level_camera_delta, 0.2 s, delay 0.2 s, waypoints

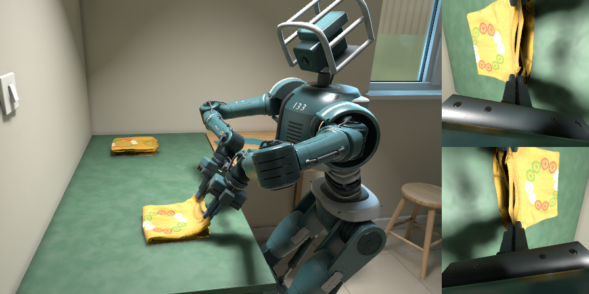R -52 551 1099, -49 84 -23, -77 -54 -35, 3. L -21 551 971, -55 84 2, 84 55 0, 4. Base. Camera 616, 1 33 95, 100 -3 0

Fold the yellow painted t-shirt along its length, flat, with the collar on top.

R507499501500500500501 L504499500500499500501 B500500500
